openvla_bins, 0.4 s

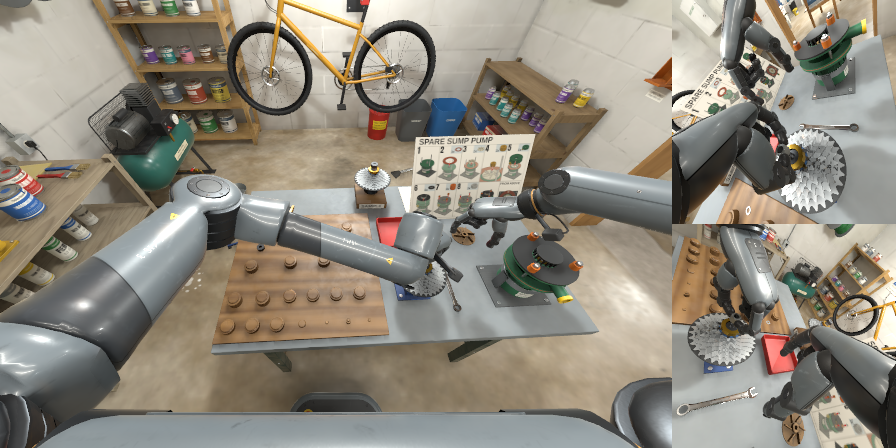R 357 27 625, 1 64 77, -80 -46 39, 50, tips 16 1 124, 28 91 125, 6 44 75, -13 40 66. L 237 95 620, 0 64 77, -73 53 -44, 5, tips 17 -30 107, 25 -58 109, 6 -44 68, -13 -42 61. Base. Head 0 50. Camera 707, 0 -64 -77

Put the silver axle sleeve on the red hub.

128 128 128 128 128 128 132 128 128 128 128 128 128 128 128 128 128 128 128 128 130 131 128 128 128 2 128 128 128 128 128 128 128 128 128 128 128 128 128 128 128 128 128
